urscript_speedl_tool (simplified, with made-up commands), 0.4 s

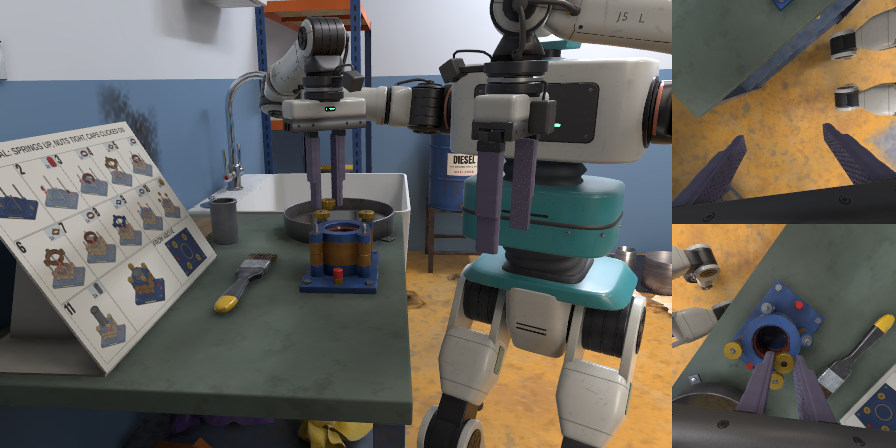R -20 197 857, 0 100 1, -91 0 -41, 27. L 206 187 619, 0 100 0, 60 0 80, 106. Base. Camera 331, -1 27 96, 100 2 0

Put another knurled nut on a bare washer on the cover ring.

right: speedl(in_tool([0.150, -0.084, 0.013, 0.00, 0.00, 0.00]), a=5)
right: rq_move(255)
left: speedl(in_tool([0.000, 0.000, 0.000, 0.00, 0.00, 0.00]), a=5)
left: rq_move(44)
set_base([0.000, 0.000, 0.000])
